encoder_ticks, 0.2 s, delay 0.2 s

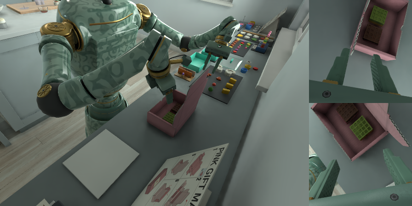R joints 91 38 -57 102 136 -119 41, 513 -128 1017, 2 38 -92, 88 -44 -17, 72. L joints 70 30 -23 87 136 -137 12, 571 186 999, 3 -61 -79, -99 -12 6, 35. Torso joints 240. Base. Camera 732 -547 1389, -38 63 -67, 81 58 8
3081,2485,1397,3204,3599,697,2517,72,2846,2388,1781,3034,3595,486,2182,35,240,0,0,2048

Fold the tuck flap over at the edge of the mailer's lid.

3048,2422,1511,3016,3632,644,2163,72,2788,2296,1830,2995,3480,512,2066,35,240,0,0,2048
